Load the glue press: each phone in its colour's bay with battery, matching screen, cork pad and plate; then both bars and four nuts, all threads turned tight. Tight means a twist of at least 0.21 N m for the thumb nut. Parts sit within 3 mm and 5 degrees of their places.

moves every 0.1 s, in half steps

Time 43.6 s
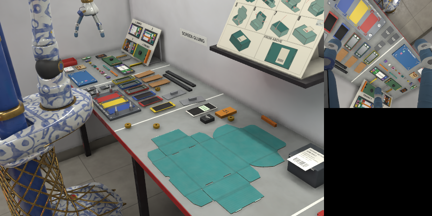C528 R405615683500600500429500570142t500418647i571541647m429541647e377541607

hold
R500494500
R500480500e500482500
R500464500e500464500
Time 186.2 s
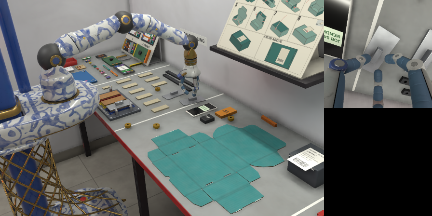C528 R524689647499600500465500594031t500476646i520512646m480512646e452592630

R498530501501500497500
R498532501
R500524500
R500514500
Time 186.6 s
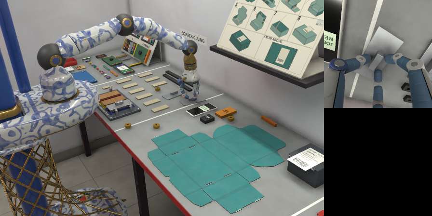C528 R524696647500600500465500594031t500476646i520512646m480512646e453595630

hold
hold
Rt500502500i499499500m502499500
Rt500508500i494496500m507496500
R500500500t500502500i499499500m501499500
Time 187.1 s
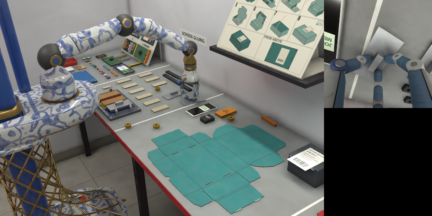C528 R523696647501600500465500594028t500478646i519511646m481511647e453596630

Rt500504499i494497498m506496498
Rt500499500i498499500m503498500
Ri497498500
Rm502498501
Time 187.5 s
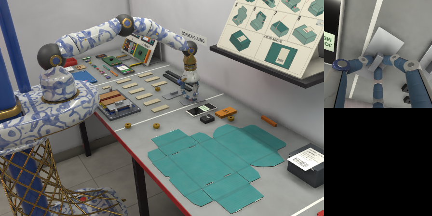C528 R523696648501600500465500594020t500479647i515509646m486508647e453596630

Ri497498500m502498500
Rt500504499i497498499m504498498
Rt500507498i493496497m508496496
Rt500507497i494496496m507496496
Rt500507497i494496497m505495497
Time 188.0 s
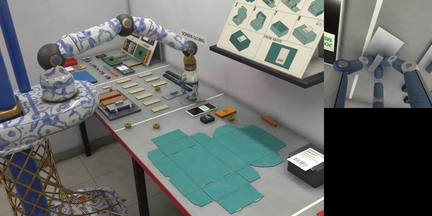C528 R523696647501600500465500594013t500481646i511508645m491507645e453596630

Rt500507497i497496498
hold
Rm502495498
R500494500
R500472500e492484507
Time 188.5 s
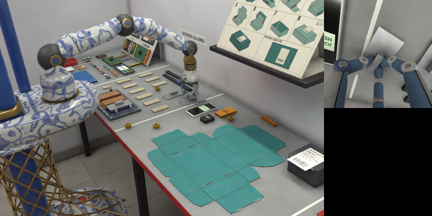C528 R523695647500600500465500594012t500481646i510507644m491507645e453596630

R497444499
R481420500t500508497i499495499
R464412500
R432438501498496501500m501495499
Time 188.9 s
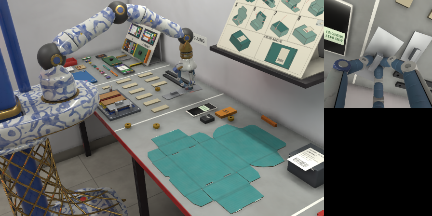C528 R518679648501600500464500593012t500481646i510507645m491507645e448582631

R405470502
R393488503498494501500
R391496503501494502500t500507497i497497497m505496497e436436512
R391500503501494502500
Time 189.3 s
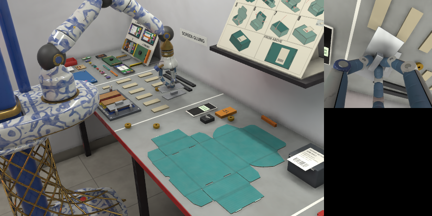C528 R497677648501600501461500592012t500481646i510507645m491507645e434565634

R391500503499494503500
R388498502499494503500
R391500503499494503500i498497499m502495498
R391500503499494503500
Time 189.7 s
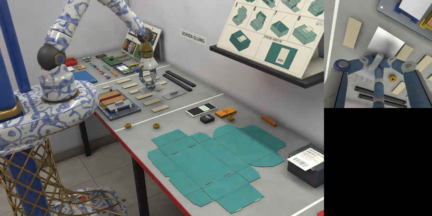C528 R470677649501600500456500590011t500481646i509507644m492507644e421553634

R391500503499494503500e442466499
R391498503498494501500
R393498503498494501500
R393500503499494503500
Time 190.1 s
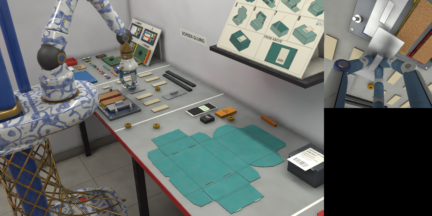C528 R446677649501600500452501588011t500481646i509507644m492507644e408546633

R393502503499494503500i499496499
R395514504
R408528503501496502500
R441540502
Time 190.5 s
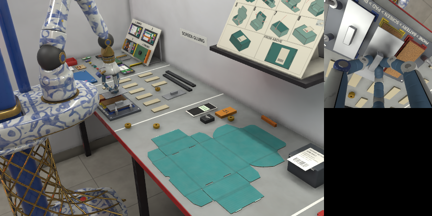C528 R425681650501600500449501586011t500481646i509507644m492507644e399543633

R475544501
R494530500
R500510500
hold
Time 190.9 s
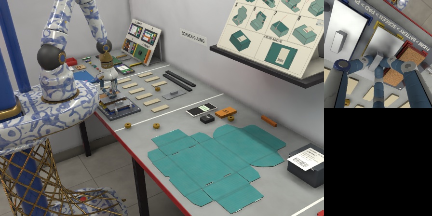C528 R423687650500600500449500586011t500481646i509507644m492507644e403546636

hold
Rt500508497i500496499m501494498
hold
R500502500496502499500
R501508502490504497500
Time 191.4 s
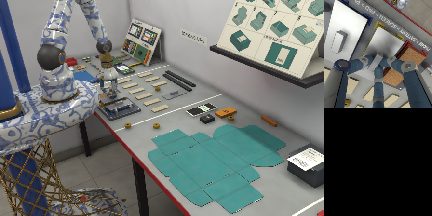C528 R424687650500600498450501586011t500481647i509507644m492506644e403547637

R501510502492502495500
R501504502
R500500500
hold
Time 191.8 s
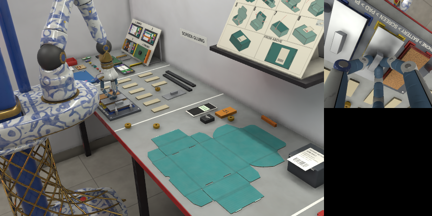C528 R424688650502600495450506587011t500481647i509507644m492506644e399549641

hold
Rt500504498i500498499m500497499
Rt500499500i499500500m501500500
Ri501500500m499500500
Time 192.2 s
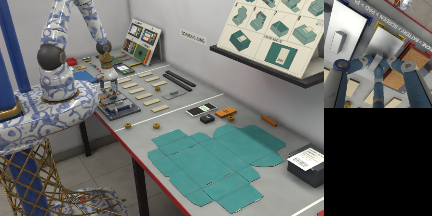C528 R424688650502600495450506587012t500479647i509507644m492507645e399549641

Rt500499500i502501500m498501500
Rt500498500i503501500m497501500
Rt500498500i503502500m497501500
Rt500498499i503501500m497501500
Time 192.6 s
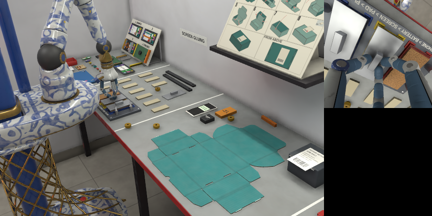C528 R424688650502600495450506587018t500477647i512508644m489508645e399549641

Rt500500499i504502501m495502501
Rt500501500i505502502m494502502
Ri505502502m494502501
R504486501t500499500i506502501m494503501e483494500
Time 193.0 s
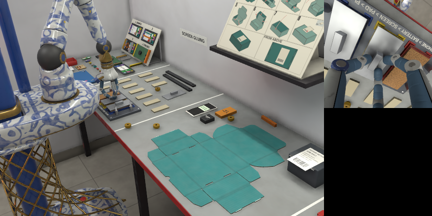C528 R424688650502600495450506587025t500478647i517510646m483510646e399549641

R509464501i504502501e467480486
R530454506e480480480
R562462514
R588478521i501500500m499500500
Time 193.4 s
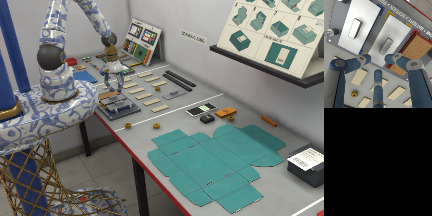C528 R431680652502600495450505587031t500476646i520512646m480512646e396546638

R598492524500498500500i501500500
R599498522503496501500
R601500521503496501500
R602500523502496499500e552534513
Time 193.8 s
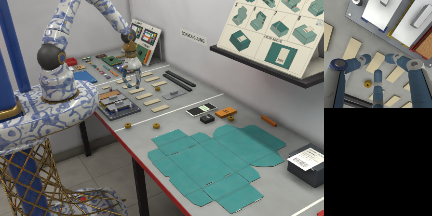C528 R456679658501600496448504585031t500476646i521512646m480512646e408551640

R600498524504494499500e552538513
R600498524
R599500522503496501500
R599500522503496501500
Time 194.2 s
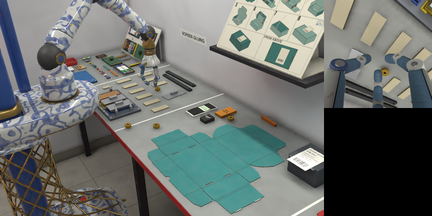C528 R478679663500600497445502583031t500476646i521512646m479512646e420560642

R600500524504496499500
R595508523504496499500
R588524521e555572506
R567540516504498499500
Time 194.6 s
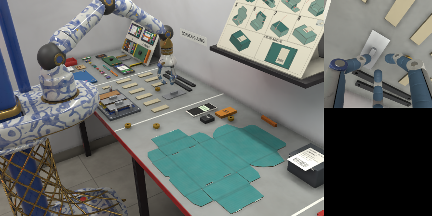C528 R498683668499600498443501582031t500476646i521512646m479512646e433574643

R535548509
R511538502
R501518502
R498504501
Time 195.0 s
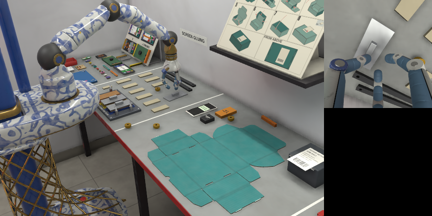C528 R501689668500600500443500582031t500476646i521512646m479512646e438582643

hold
hold
hold
R504476492
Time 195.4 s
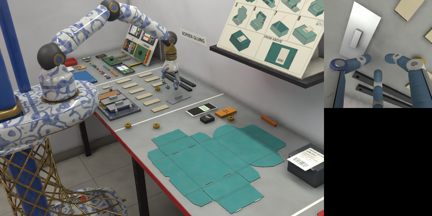C528 R500689668500600500443500582031t500476646i521512646m479512646e438581643

R509456478
R518468449500496500500
R526496431498492501500
R522524448
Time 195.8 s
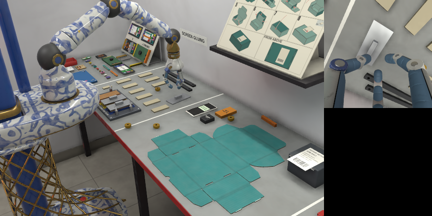C528 R505684657500600500440500580031t500476646i521512646m479512646e440576638

R509538473500498500500
R503526490e506516504
R501508497
hold
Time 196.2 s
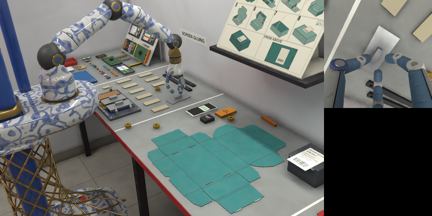C528 R506689655500600500440500580031t500476646i521512646m479512646e442579637

hold
R500516500499500498500
R498532501
R498534501
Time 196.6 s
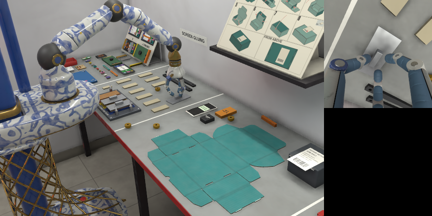C528 R505694655501600499440501580031t500476646i521512646m479512646e442581638

R500524500
R499514498
hold
hold
Rt500502500i498499500m502499500
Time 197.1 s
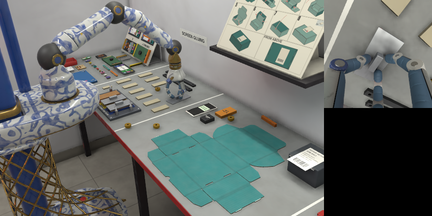C528 R505696655501600499440501580031t500476646i521512646m479512646e443583638

Rt500508500i493496500m507496500
R500500500t500501500i498499500m501499500
Rt500504498i493496497m506496497
Rt500499500i497498500m503498500
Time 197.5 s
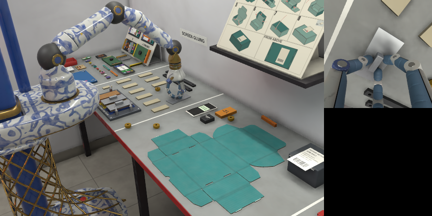C528 R505696655501600499440501580021t500480646i516509646m484509645e443583638

Rt500499501i497498501
Rt500498501i498499501m497502501
Rt500501499i499499499m500500499
Rt500507498i494496497m506497497
Rt500508497i492495495m509495496
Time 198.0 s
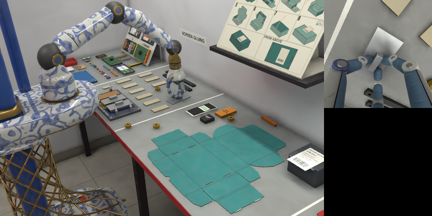C528 R505696655501600499440501580019t500480646i513508646m485509645e443583638

Ri493496497
Ri495496497m504496498
Ri498496498m502496499
Rt500506498
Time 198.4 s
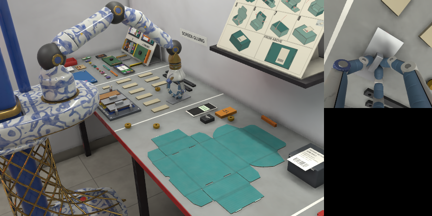C528 R505696655501600499440501580012t500481646i509507644m490508644e443583638

Rm501496499
R500494500i499495499
R500474500
R498448501
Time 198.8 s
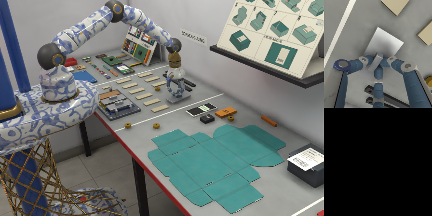C528 R505692655501600500440501580013t500481646i510507645m490507644e443582638

R487424500t500508497i499495499
R471416502
R441436508500502500500m500496499
R415464512500504500500e438438510
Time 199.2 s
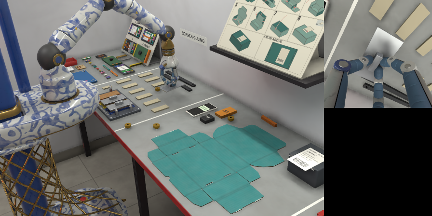C528 R499679656501600500440501580013t500481647i510507645m490507644e435568637

R400486512e435448513
R398496511499504503500e438456512
R400498512t500507497i500495499
R398500513499504503500
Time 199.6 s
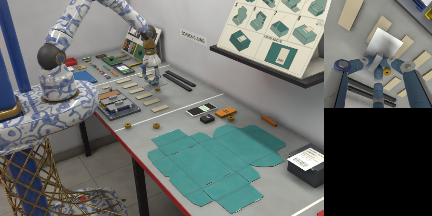C528 R474677659501600500443501582013t500481647i510507645m490507644e421557639

R397500514i501495499m499496500
R398498513501504502500
R400498512501504502500
R398500511498504501500e437478503
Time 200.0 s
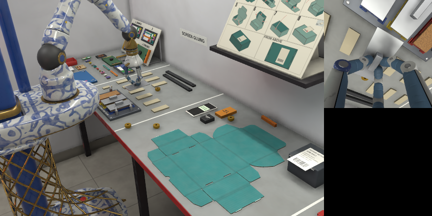C528 R451677662501600500445501584013t500481647i510507645m489507645e409550638

R398500513498504501500e436482504
R398498513499504503500e442482499
R400498512499504503500m499495499e444482497
R400502512e446488496
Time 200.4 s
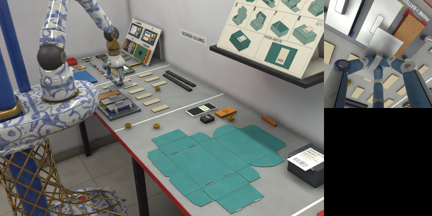C528 R429677664501600499448501585013t500481647i510507645m489507645e395546639

R404516511501502502500e453498504
R416530509501502502500e467508516
R449542506
R480544503
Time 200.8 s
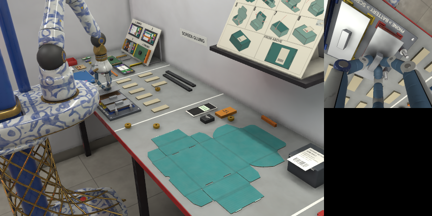C528 R414684666500600499449501586013t500481647i510507645m489507645e388548642

R496528501
hold
hold
hold
hold
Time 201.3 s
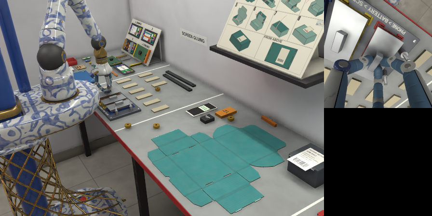C528 R414687666500600499449501586013t500481647i510507645m489507645e390550644

hold
R498506501497502497500
R498512501494504494500
R499508503495502493500
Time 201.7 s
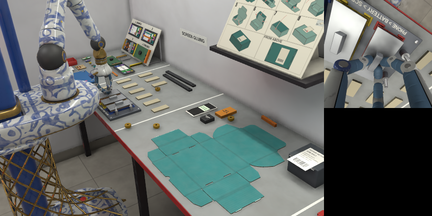C528 R414688666502600497450504586013t500481647i510507645m489507645e387551646

hold
hold
hold
Rt500506497i500497499m499497499
Rt500502499i500499500m500499500
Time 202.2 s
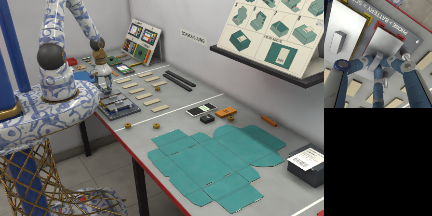C528 R414689666504600496450505586013t500481647i510507645m489507645e386552647

Rt500499500i501500500m499500500
Rt500499500i502501500m499501500
Rt500498500m498501500
Rt500498500i503501500m497501500
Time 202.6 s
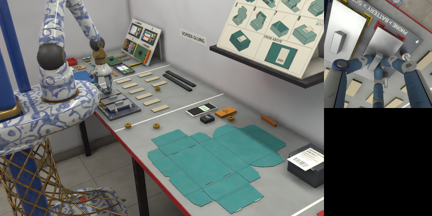C528 R414688666504600496450505586017t500478647i511508645m488508645e386552647

Ri503501500m497501500
Ri504502501m497502501
R500496500t500501500i505502501m496502501
R502476499i505502501m496502501
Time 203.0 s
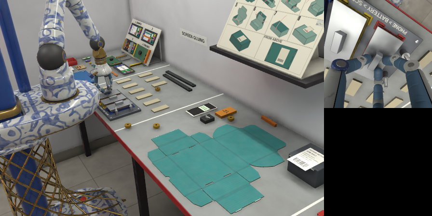C528 R414688666504600496450505586023t500478647i516510646m484510645e385552647

R510456503
R535456509m498501501
R552468515
R539482514498500501500
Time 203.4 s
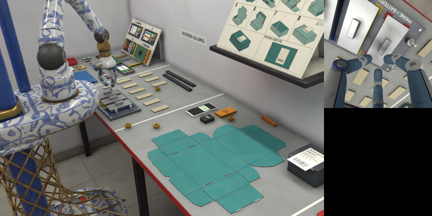C528 R422679669503600496450505586027t500478647i518511646m482511646e386548642

R514494503m499500500
hold
hold
Rt500499500i501501501
R500500500t500491502i508505503m492504503
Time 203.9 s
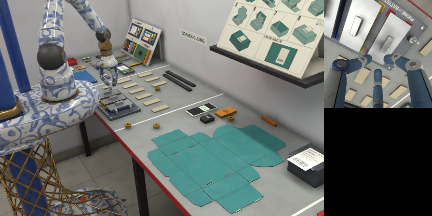C528 R422679669503600496450506586028t500478647i519511647m481511646e386548643

Rt500475505i525514506m476514506
Rt500456503i538522503m460523503
Rt500453498i541523498m459524498
Rt500464495i532519494m468519494
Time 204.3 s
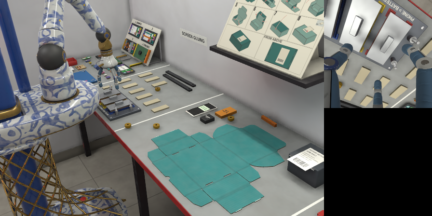C528 R422679669503600496450506586119t500431650i558533650m441534650e386548643

Ri519511495
Rt500492497
Rt500497499
hold
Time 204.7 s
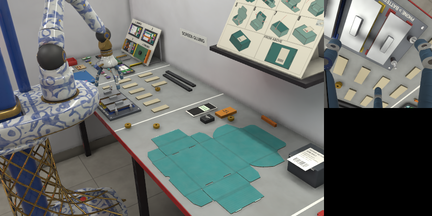C528 R422679669503600496450506586142t500418646i571541647m429541646e386548643

hold
B502501500
B510505500
B521511500
